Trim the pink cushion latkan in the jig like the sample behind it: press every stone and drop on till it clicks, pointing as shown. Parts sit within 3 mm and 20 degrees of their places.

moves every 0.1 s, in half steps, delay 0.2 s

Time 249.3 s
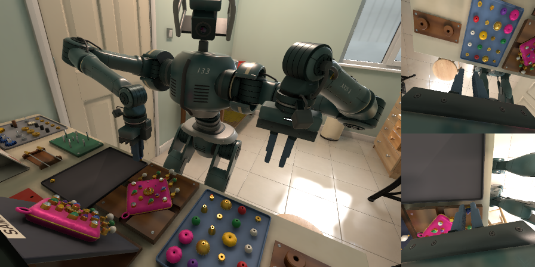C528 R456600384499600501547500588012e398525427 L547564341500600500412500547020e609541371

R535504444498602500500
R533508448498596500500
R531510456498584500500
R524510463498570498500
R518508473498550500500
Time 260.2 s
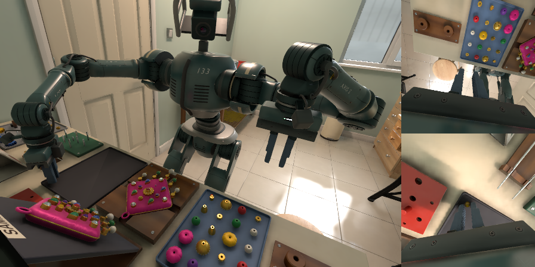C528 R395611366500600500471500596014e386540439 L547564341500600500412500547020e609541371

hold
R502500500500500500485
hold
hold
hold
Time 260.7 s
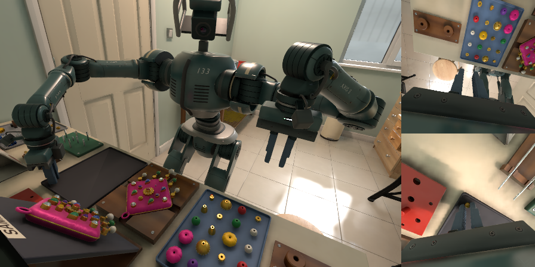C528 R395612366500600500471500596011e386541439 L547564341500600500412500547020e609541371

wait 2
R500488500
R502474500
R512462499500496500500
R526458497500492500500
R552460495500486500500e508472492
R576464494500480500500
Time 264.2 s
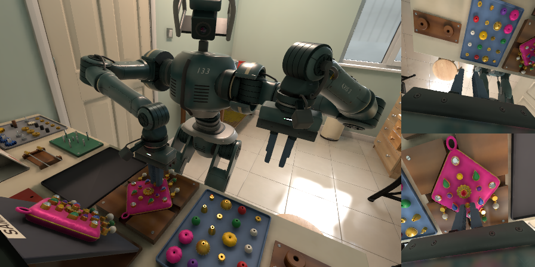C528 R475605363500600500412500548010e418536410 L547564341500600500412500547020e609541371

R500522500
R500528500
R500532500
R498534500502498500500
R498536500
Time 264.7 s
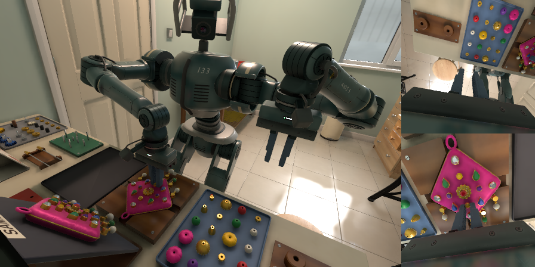C528 R475606363500600499412500548011e418536410 L547564341500600500412500547020e609541371

R500534500502500500500
hold
hold
R500522500
R500512500
R500504500
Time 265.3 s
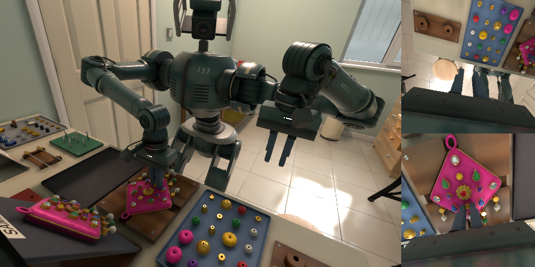C528 R475606363499600499412500547010e419537410 L547564341500600500412500547020e609541371

R500496500
R500494500
R500492500
hold
hold
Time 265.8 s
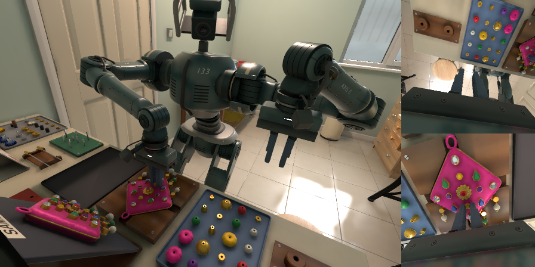C528 R475606363500600500412500547010e418536410 L547564341500600500412500547020e609541371

hold
R500502500
R500506500
hold
R500502500500500500510
R500502500500500500505
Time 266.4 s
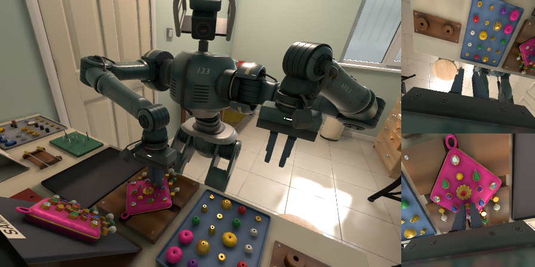C528 R475606363500600500412500547010e418537410 L547564341500600500412500547020e609541371

hold
hold
hold
hold
R500486500
R500472500
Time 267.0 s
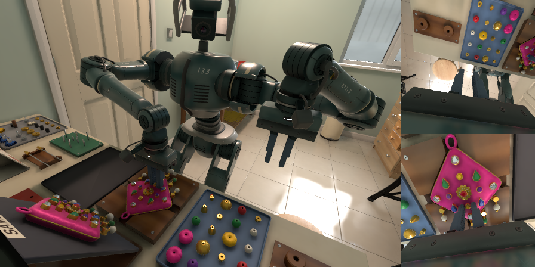C528 R475606363500600500412500547015e418537410 L547564341500600500412500547020e609541371

R500466500
R500464502500500500540
R502448506500500500540
R505426512500500500540
R511410525500500500540
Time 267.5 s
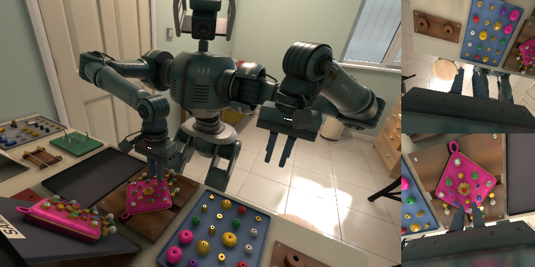C528 R475597363500600500412500547026e418532411 L547564341500600500412500547020e609541371

R514402533500500500540
R518406541502500500540e499444518
R518418545502500500540e501448518
R518444545500500500540
R514468539500500500539
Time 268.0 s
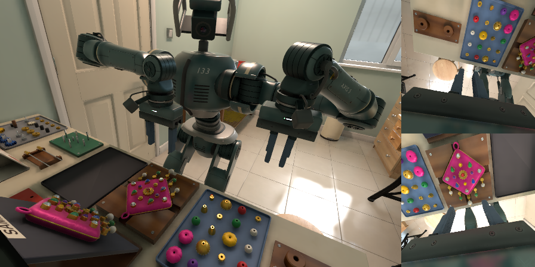C528 R479573372500600500412500547071e417518415 L547564341500600500412500547020e609541371

R512488529
R507498518
R504504508
hold
hold
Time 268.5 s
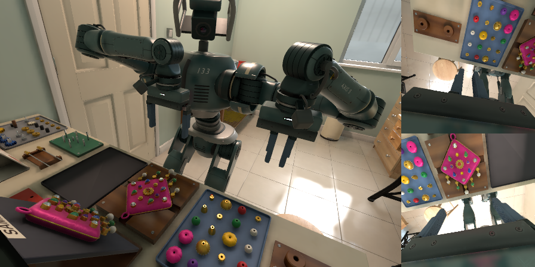C528 R481569379500600500412500547110e416515417 L547564341500600500412500547020e609541371

hold
hold
hold
hold
hold
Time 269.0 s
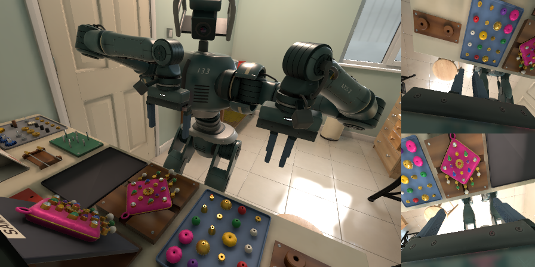C528 R481569379500600500412500547110e416515417 L547564341500600500412500547020e609541371

hold
hold
hold
hold
hold
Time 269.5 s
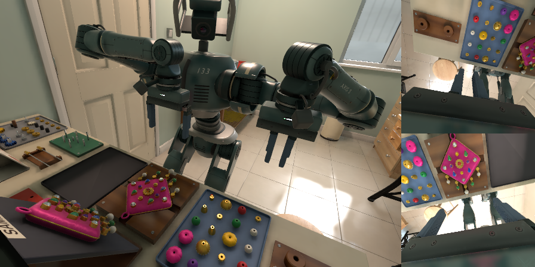C528 R481569379500600500412500547110e416515417 L547564341500600500412500547020e609541371

done
